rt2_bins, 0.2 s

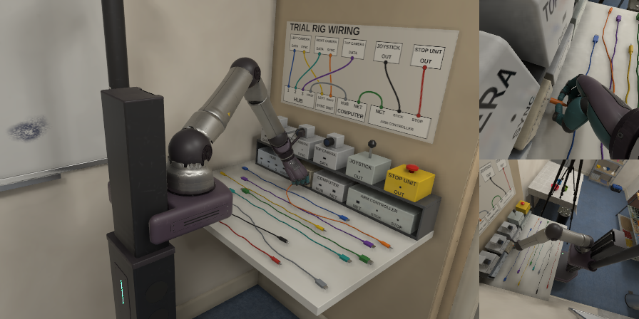R 676 122 36, 47 31 -83, 0 -94 -35, 0, tips 17 36 106, 19 56 109, 6 45 63, -10 44 55, -22 42 50. Base. Camera -447 -806 683, 60 71 -36, 77 -64 4

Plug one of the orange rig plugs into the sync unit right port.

0 128 128 128 128 128 128 255 128 128 128 128 128 128 128 128 128 128 128 128 128 128 128 128 128 128
